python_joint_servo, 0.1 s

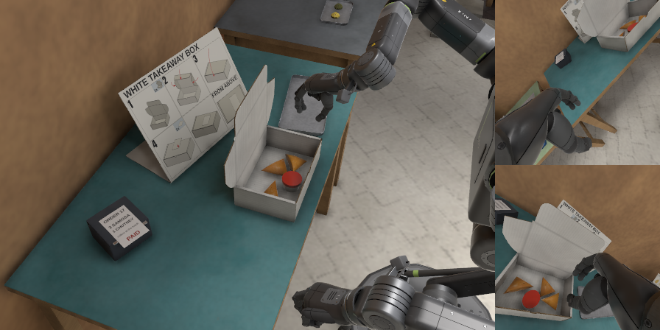R joints 116 18 -100 109 65 -91 105, 488 -22 261, 17 -2 -99, 95 -25 17, 35, tips 15 22 124, 24 73 125, 6 71 125, -10 40 66, -21 40 59. L joints 76 113 -78 122 98 -47 -8, 319 464 162, 0 0 -100, -97 26 0, 67, tips 15 -6 124, 24 -88 126, 7 -88 126, -10 -40 66, -21 -39 60. Torso joints 277. Base. Camera 299 930 1065, 25 -65 -72, -94 -35 -1
right.servo_j([2.030, 0.320, -1.750, 1.901, 1.128, -1.584, 1.838])
right.gripper.move(0.035)
right.move_thumb(0.015, 0.022, 0.124)
right.move_index(0.024, 0.073, 0.125)
right.move_middle(0.006, 0.071, 0.125)
right.move_ring(-0.010, 0.040, 0.066)
right.move_little(-0.021, 0.040, 0.059)
left.servo_j([1.330, 1.968, -1.360, 2.125, 1.715, -0.819, -0.136])
left.gripper.move(0.067)
left.move_thumb(0.015, -0.006, 0.124)
left.move_index(0.024, -0.088, 0.126)
left.move_middle(0.007, -0.088, 0.126)
left.move_ring(-0.010, -0.040, 0.066)
left.move_little(-0.021, -0.039, 0.060)
torso.move(0.277)
base.move(0.000, 0.000, 0.000)

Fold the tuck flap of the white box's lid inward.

right.servo_j([2.059, 0.311, -1.724, 1.782, 1.095, -1.510, 1.670])
right.gripper.move(0.032)
right.move_thumb(0.015, 0.026, 0.124)
right.move_index(0.024, 0.071, 0.125)
right.move_middle(0.006, 0.070, 0.125)
right.move_ring(-0.010, 0.040, 0.065)
right.move_little(-0.022, 0.040, 0.058)
left.move_thumb(0.015, -0.005, 0.124)
left.move_middle(0.007, -0.087, 0.126)
left.move_ring(-0.010, -0.040, 0.065)
left.move_little(-0.022, -0.039, 0.059)
